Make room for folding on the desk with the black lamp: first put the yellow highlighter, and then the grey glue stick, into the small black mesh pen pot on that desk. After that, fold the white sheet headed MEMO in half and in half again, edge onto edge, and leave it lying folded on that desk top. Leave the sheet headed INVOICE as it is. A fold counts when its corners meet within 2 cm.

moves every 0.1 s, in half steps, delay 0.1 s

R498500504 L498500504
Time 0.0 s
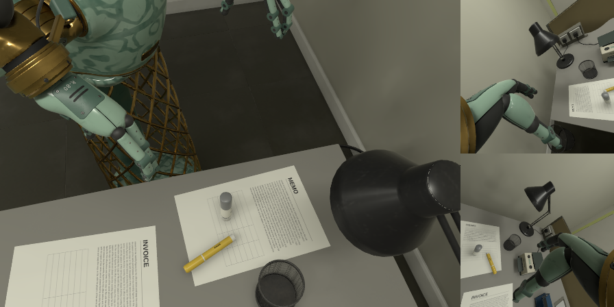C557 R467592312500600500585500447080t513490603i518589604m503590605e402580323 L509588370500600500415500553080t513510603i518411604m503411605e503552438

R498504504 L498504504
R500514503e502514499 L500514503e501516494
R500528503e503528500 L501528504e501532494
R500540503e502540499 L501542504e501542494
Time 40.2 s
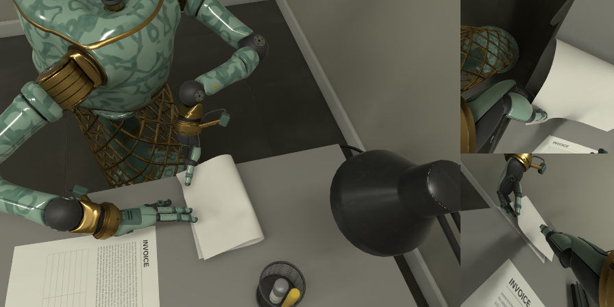C557 R464677319517598494594486530025t547587563i523622580m504627587e385638331 L478682350492528404510405472000t511469606i516458605m504462605e516650426

R540492528493484508500
R520496517497492502500m500500499
Rm500499500
hold
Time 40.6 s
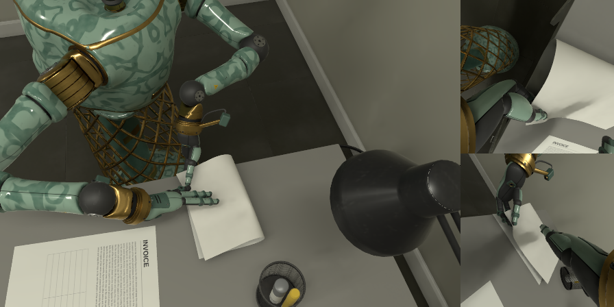C557 R474675324512599491591493542026t547587563i523622580m504629586e395629324 L478682350492528404510405472000t511469606i516458605m504462605e516650426

Rm500499500
Rm500499500
Rm500503496
hold
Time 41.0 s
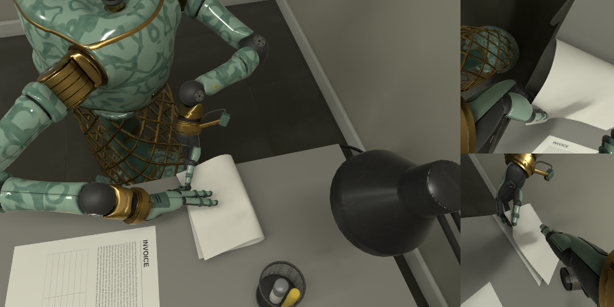C557 R473675324513599491591492542024t547587563i523622580m504624591e394629324 L478682350492528404510405472000t511469606i516458605m504462605e516650426

hold
R494518502498510501500
R487536502497522502500
R481546504497528502500
R481550509497526502500m500499500
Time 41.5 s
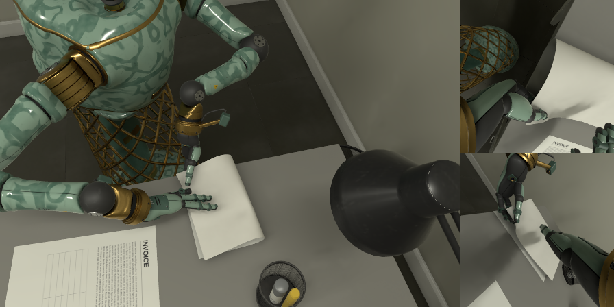C557 R472679324511599489594493534025t547587563i523622580m504626589e393631325 L478682350492528404510405472000t511469606i516458605m504462605e516650426

R488546514498516501500m500503496
R493540515m500503496
R495534511
R498528507
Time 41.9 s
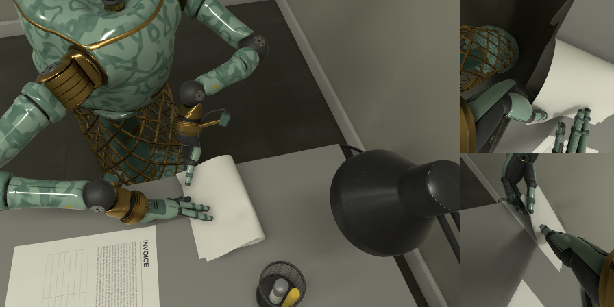C557 R469689326509599487597494522024t547587563i523622580m504626590e391633326 L478682350492528404510405472000t511469606i516458605m504462605e516650426

R500516503m500503496
Rm501500500
Rm501500499
Ri500499501m500499499
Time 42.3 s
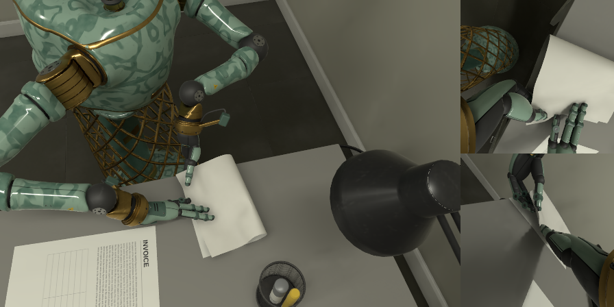C557 R469692327510599487597493522026t547587563i523623579m503630585e392633326 L478682350492528404510405472000t511469606i516458605m504461606e516650426

Rm500499499
R498504501i499498501m500499499
Rt500501500i499497503m500499499
Ri500497503m500499498 L500498503t503485495i501509496m500503498
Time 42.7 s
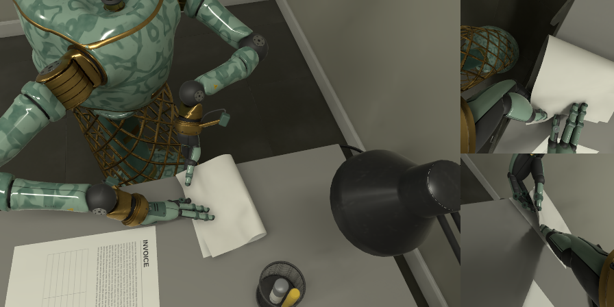C557 R469692327510599487597493522026t547587562i523622579m503630584e392633326 L478682350492528404510405471000t511469606i516458605m504461606e516650426

Ri500497503 L501492504t502493497i502502499m499496500
Rt501500500i500497503m501499498 L499486513t502503499i502492500m500490501
Rm501498500 L496488532t501509499i500488500m500488500e509500516
Ri499496504 L497492550t500511499i500487499m500487499e511508529
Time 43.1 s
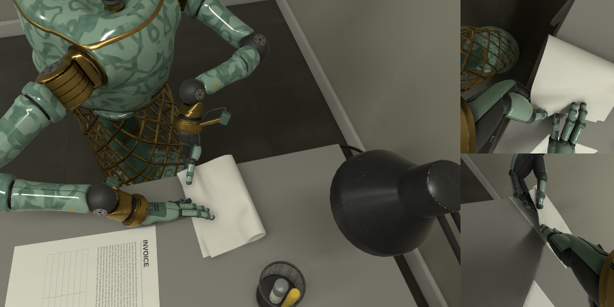C557 R469692327510599488597493522025t547588562i523621579m504630582e392633326 L478681351492528404510405471000t513468605i518456606m503456606e516649426

Rt501500500i499496505m500500502 L501494556500496503500t500507500i500492500e514508537
Rt499500500i500496505m500499503 L508492549499488508500i500497500m500496499e513506535
Ri500496506 L517486527499478518500m500499500e508506529
Rm500497504 L529478509500468527500e504506522
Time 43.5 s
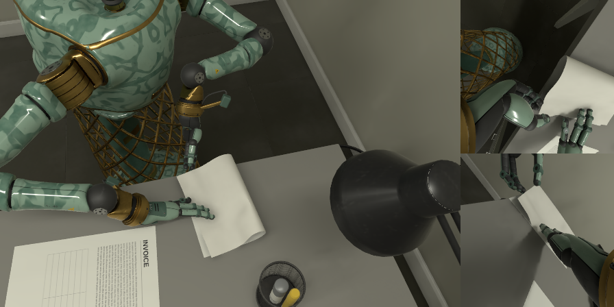C557 R469692327510599488597493522026t548587562i522621580m504630583e391633326 L479679362495527404514405473020t513477604i518444605m503444605e519651434

Rm500497505 L539474499499456536500e503506518
R500504493t498501500m500497505 L545470497499446543500e502508516
R501504477t499500500i500495505m500498504 L552466497498438551500e501510514
R501504464t501500500m499497504 L554468500498432558500e498510514
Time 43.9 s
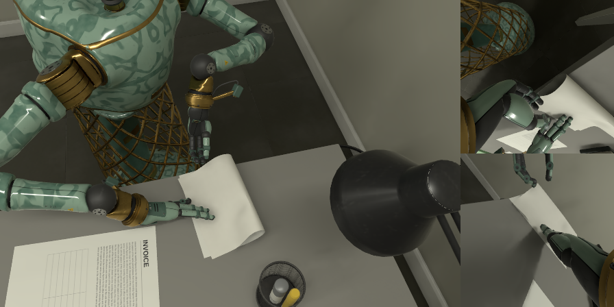C557 R469692326510599488597493522025t546588562i522621581m504630584e392633326 L487673362519528406546413483020t513477605i518444605m503444605e520652438

R500504460i501495504 L552472499499430560500e497512510
R500504466 L546474501499430560500e495512504
R499504481 L540478503499430563500e493514500
Rm498496505 L532484504497432564500e490518500
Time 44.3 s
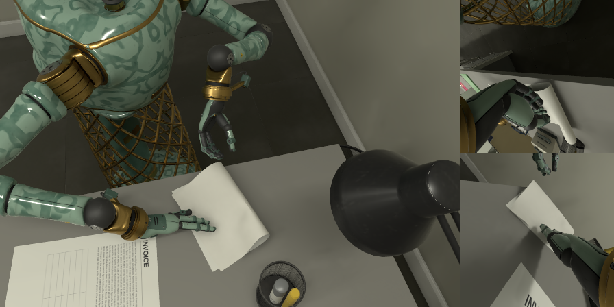C557 R470692319511599488597492523025t547587562i522620581m505630584e393632325 L500667362548544424580442517020t513477605i518444605m503444605e520654440

Rm497495505 L526490506499432563500e494508499
Rm497496505 L521494505500432564500e503496500
Ri502496504m497496504 L515496504498432566500e505492504
Rm497495505 L508500504498432566500e506490505
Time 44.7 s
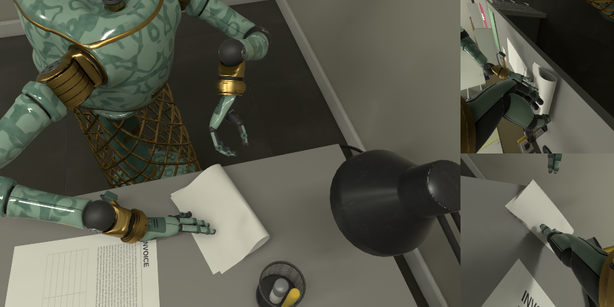C557 R470692318511599487597492522025t547587562i521620581m505630584e393632325 L506666364553570452578483560020t513477605i518444605m503444605e519656441

Ri502497505m497495505 L504504505499434563500e504496505
Ri502497504m497495504 L501506504499438560500e502500506
Ri503498503m497495504 L500506503497446554500
Ri503499501m498495504 L498506504499454546500e500500507
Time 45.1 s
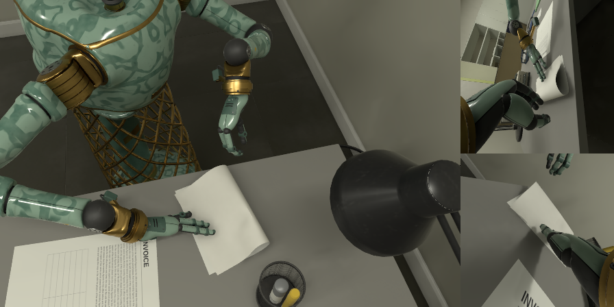C557 R470692318511599487597492522024t547587562i522620583m503629586e393632325 L506667365532591473540512591020t513477605i518444605m503444605e520655442

Ri503499501m498495503 L497506502499462536500
L497504502497472527500
Ri503499501m498497500 L497504502499482518500
Ri503499501m499498500 L500502503501488512500e504496502
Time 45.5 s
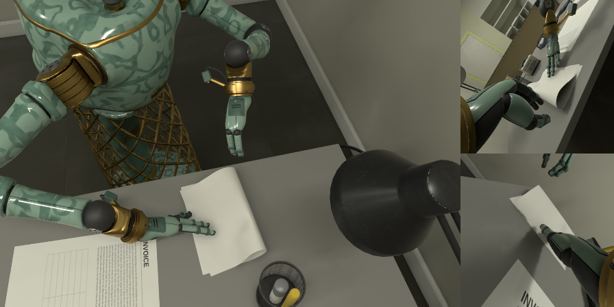C557 R470692318511599487597492522024t547587562i522620582m502628586e393631325 L505668365512597479508521598020t513477605i518444605m503444605e519656443

Ri502499500
Ri502499500m501499501 L500500503498500501500
Ri502499500
Ri502499500m501499502
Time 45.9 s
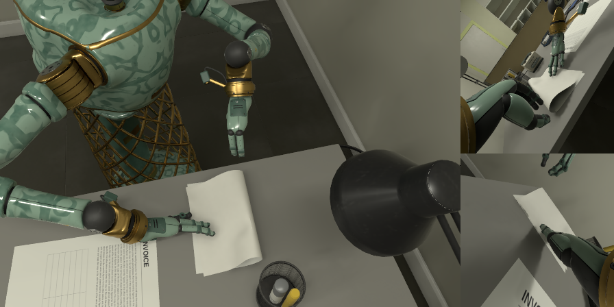C557 R470692318511599488597492522024t547587562i523621581m502628584e393632325 L505668366508598479502521598020t513477605i518444605m503444605e520656443

Ri502499500 Lt501499500i500498500
Ri501499499m501499503 Lt518493499i501487501m500492503
Ri501500498m502497504 Lt536476490i502464496m500470504
Ri501501497m502497505 Lt541460477i504447483m500444493
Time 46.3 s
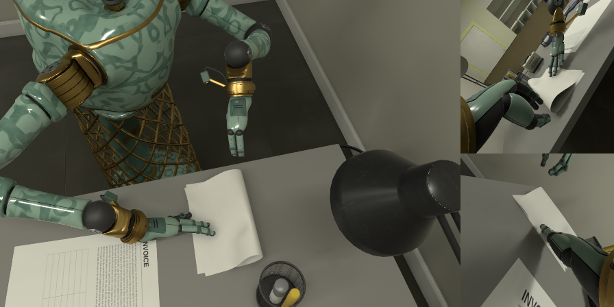C557 R470692318510599488597493522025t547587562i523621581m503629584e393632325 L505668366508597479502521598022t517476605i518440606m503443606e520656444

Ri501501496 Lt524451465i504451477m500445484
Ri501502494 Lt500455465i502473483m501457477
Ri500501497m501495506
Ri499499502m501494507 Lt491487490i500496496m500491492
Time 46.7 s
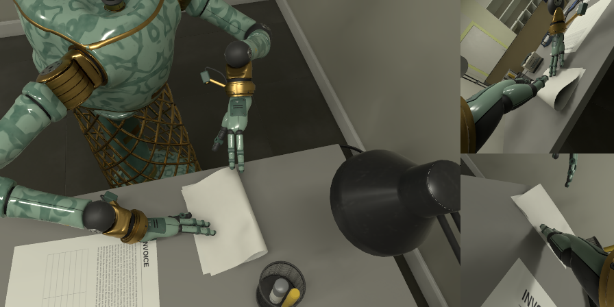C557 R470692318510599487597493522026t547587562i524622578m503631584e393632325 L505668366508597479502521598031t558427572i522384587m503381595e520656444

Ri499498505 Lt493496498i500496495m500497497
Ri499498504m502493507 L501504504502500499500
Rm502493507 L501524512506502498500t498499500i500498497m500499498
Ri499499501m502493507 L503546520508502497500i500498498m500500499
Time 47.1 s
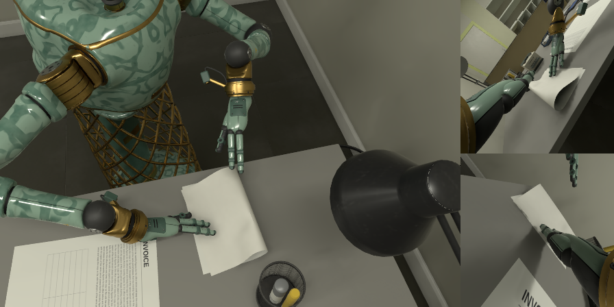C557 R470692318510599487597493522026t547587562i523622580m503630584e393632325 L505669366508598479502520598025t547413563i522381583m504371586e520656444

Ri499499501m502493508 L503560520508502497500
L503566518508502497500m500501500e487526522
Rm502493508 L504564509i500498498m500501500e483528517
Ri499499502m502492508 L506558505m500501500e485522516
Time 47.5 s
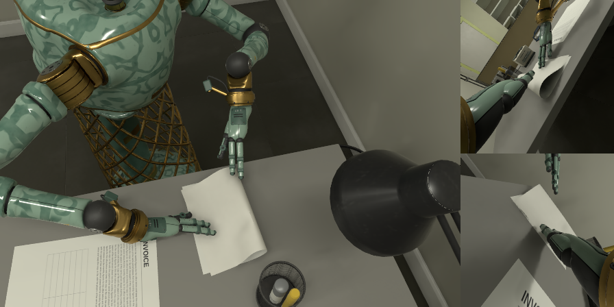C557 R470692318510599487597493522025t547587562i523621581m503630584e393632325 L506681370510598485504515599024t547413562i522379581m504374589e518660449

L508546504m500496495e491514514
L509536506e494510512
Ri500499500m503492508 L512530506e494508509
Ri500500499 L512526506
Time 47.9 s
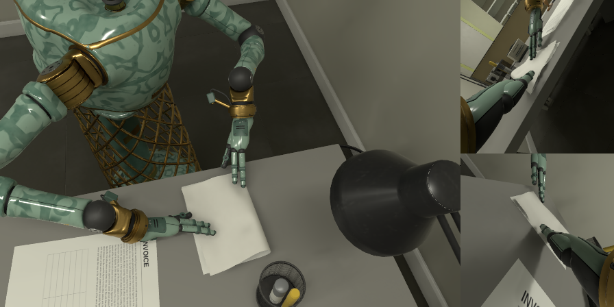C557 R470692318511599487597492522025t547587562i522621581m503629585e393632325 L508691370510598485504514599023t547413562i522379581m503375590e516664452

Rm503492508 L506516505m500500499
Ri500500499 L502504503m500500499
Ri500500499m503492508 L501476502m500501500
Ri500500498 L503454490i501500499m499501500
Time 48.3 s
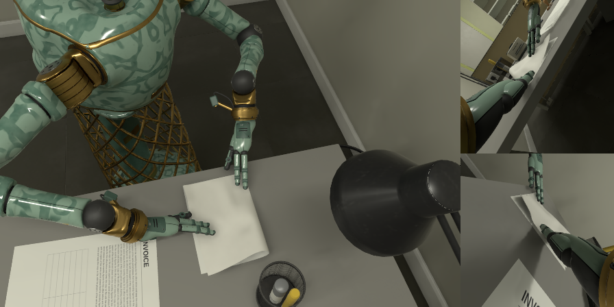C557 R470692318511599487597492522024t547587562i522620582m503629585e393632324 L509694371510598484504516599026t547413562i522378580m504370584e515664454

Ri500500498 L513464446m499501500
Ri500500498 L521490413m500501500e495488412
Ri500500497 L517518438i500499499m500501500
Ri500501496 L509534481m500497496
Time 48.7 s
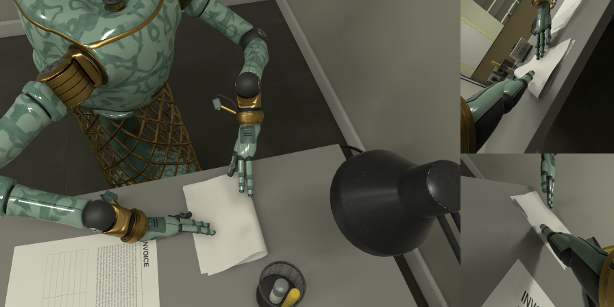C557 R470692318511599487597492522024t547587562i523620582m504628586e393632325 L512688360510599486504514599023t547413562i523380582m503374589e516660442

Ri500502494 L504534502499502498500
Ri500500499 L502526506i500499498m500496495
Ri500500501 L500518503m500500499
Ri500499503m502493508 L500504500m501500499
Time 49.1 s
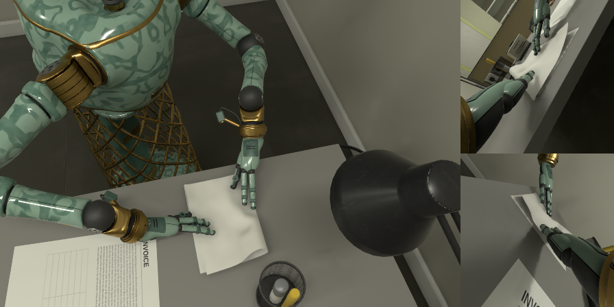C557 R470692318511599487597492522025t547587562i523621578m504629586e393632325 L513694358510598484505515599026t547413562i522378580m503371585e515662441

Ri500499503 L500476500m501501499
Ri500498503 L503456490m501500499e506482478
Ri500500501 L513466446i500499498m501500499
R498504501499500506500 L519492414i500499499m500501500
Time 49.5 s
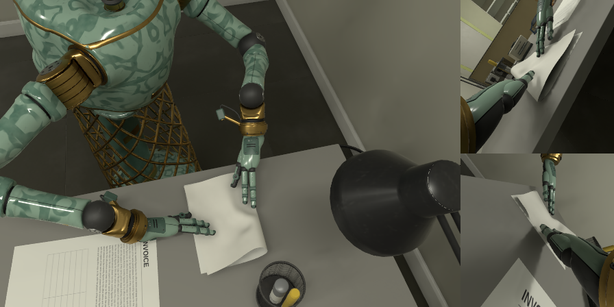C557 R470692318511599487597492522025t547587562i523620581m504630585e393632325 L514689357510598485505514599024t547413562i522380582m504372587e516660439

L516516441m500501500
L510532483m500497497
Rm500492508 L505534504i500498498
L502528506m500497495
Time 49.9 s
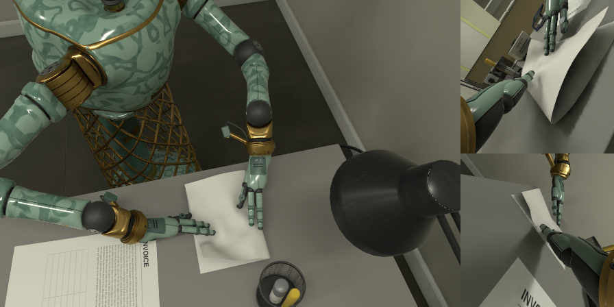C557 R470692318511599487597492522025t547587562i523621581m505630585e393632325 L517691344510598486505513599023t547413562i522379582m504374590e513657428

Rm500491508
L501502502m500501500
R497506500 L500476500i500500499m500501500e500494493
L501454494503498500500m499501500
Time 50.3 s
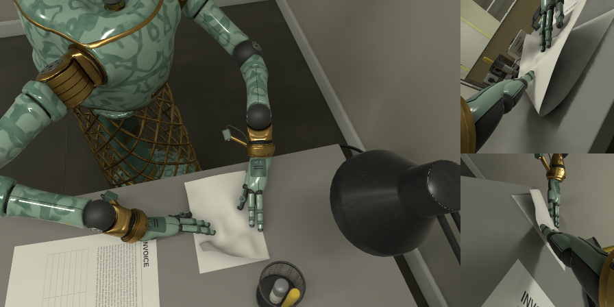C557 R470692318511599487597492522025t547587562i523621581m504629585e393631324 L517694345510598484505515599026t547413562i522378580m504370584e513658429

L507464465m500501500
L514486435i500499499m500501500
L515504432m500501500
Rm501491509 L511522465m500497496
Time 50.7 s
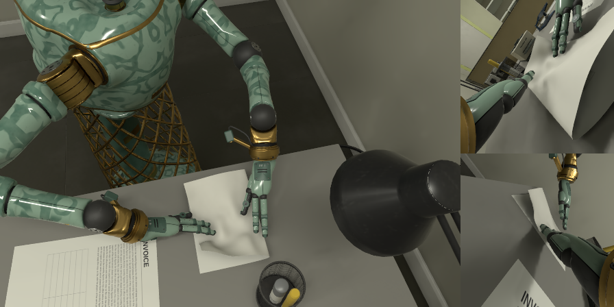C557 R470692318511599487597492522025t547587562i523621581m504629585e393632325 L519687337510599486504514599023t547413562i522380582m504374590e511652420

L508534494i500499498
L505534504
Ri499499500 L501524504
Rm501491509 Li500499499
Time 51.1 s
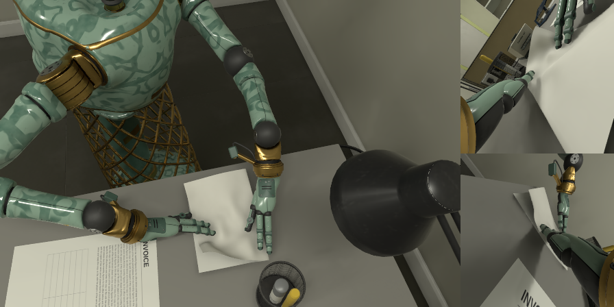C557 R470692318511599487597492522025t547587562i523621581m503629585e393632325 L521693332510598486505514599024t547413562i522380582m504372587e506650414

L500510503i501499499m501500499
Rm502492509 L500508503i501499498m501500499
Ri500500501
hold
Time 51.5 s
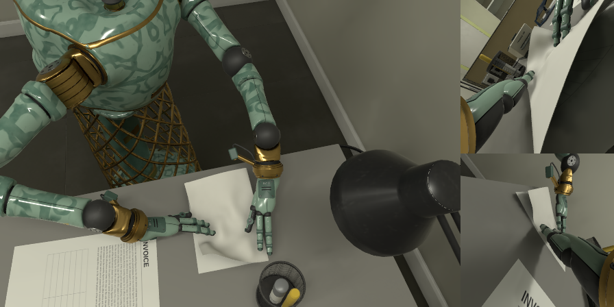C557 R470692318511599487597492522024t547587562i522620581m503629586e393631324 L521694332510598484504516599026t547413562i522378580m503371585e506650414

Ri501500500 Li501500499m501503502
Li501500499m501501499
R498494501 L500492503i501500498m501501498
R498472501 L500466503e506490501
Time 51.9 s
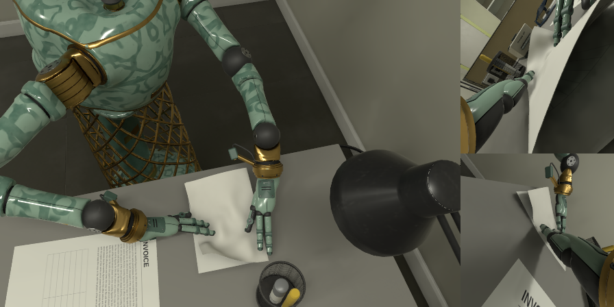C557 R470692318511599487597492522024t547587562i523620581m503628586e393631324 L521694332510598484504516599025t547413562i522379581m503371586e506650414

R496444501m502493506 L496440508503504500500e515486507
R490418503m500499500 L487422519502514499500i500501501m500499500e524480512
R467420502m499507493 L476432535500528500500m500498500
R435442496m499508493 L467460549500544500500m500499501
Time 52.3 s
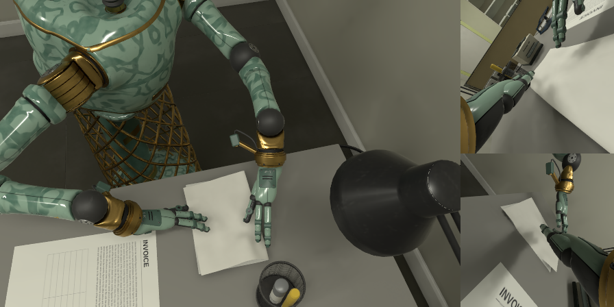C557 R468679317509599487597494522021t547587562i523620581m505621593e390634327 L520681334509598485512514598025t547413562i523379579m504371584e509648416

R416460490m499506494 L463484554500550500500i499501502m500501501
R415468488 L465494550500548500500
R427474489 L472496540500540500500m500501501
R447482492 L480498527501528502500e498506504
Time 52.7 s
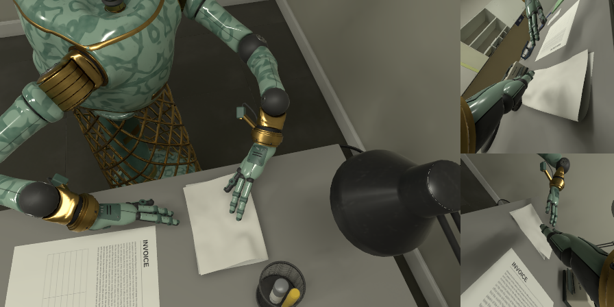C557 R451670315509599487597494522024t547587562i523620581m504629586e380643337 L512677344504598482545514588024t547413562i522380582m504371585e515648424

R469490498 L489498515501514502500i500499500
L496500508
R497500502 L499500506500502500500
hold
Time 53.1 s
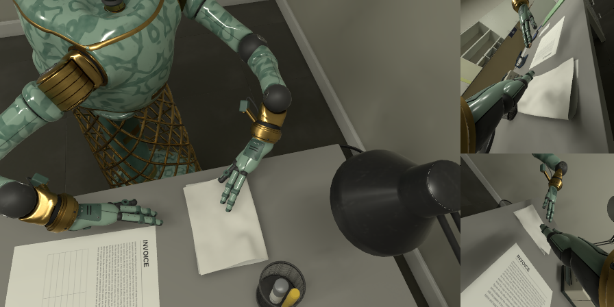C557 R445668314509599487597494522024t547587562i523620581m504629586e378645341 L510677347502598483553514584025t547413562i522379581m504371586e515649425

Li500499499
L497500502e503490498
Le515470504
Le520456507
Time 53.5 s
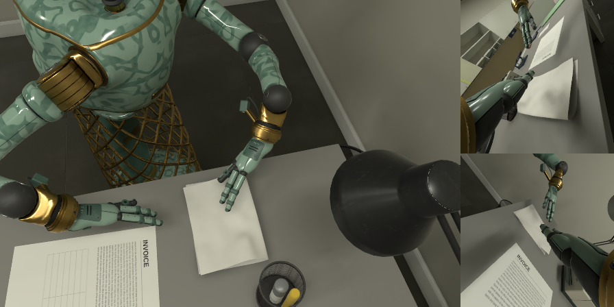C557 R445668314508599487597495522024t547587562i523620581m504629586e378645341 L510677347502598483554514583025t547413562i522379581m504371586e516649425

L500500503e518450504
Li500500499e514448502
Le509450496
Le504452492
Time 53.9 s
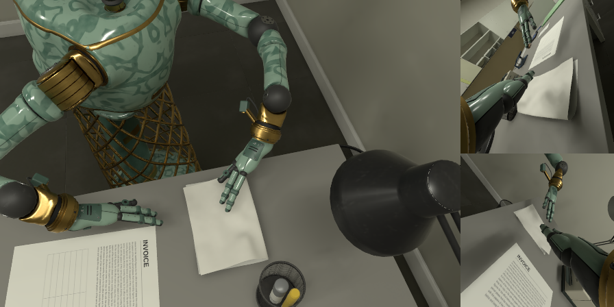C557 R445668314508599487597495522024t547587562i523620581m504629586e378645341 L510677347502598483554514583025t547413562i522379581m504371586e520638427

Li500499499e500454490
Re502496496 Li500499499e496456491
Li500499498e492458489
L498500504i500499498e489462485
